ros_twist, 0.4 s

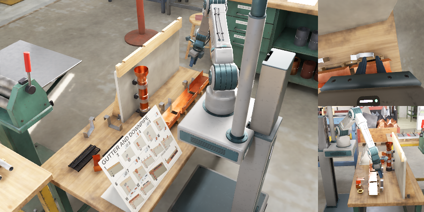R 433 -459 156, 26 -3 -97, -12 -99 0, 26. Base. Camera -311 1072 1211, 43 -64 -64, -85 -53 -4

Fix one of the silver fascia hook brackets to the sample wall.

twist: {linear: {x: -0.004, y: -0.013, z: -0.108}, angular: {x: 0.01, y: 0.01, z: -0.02}}
gripper: {position: 0.026}
cmd_vel: {linear: {x: 0.000, y: 0.000}, angular: {z: 0.000}}
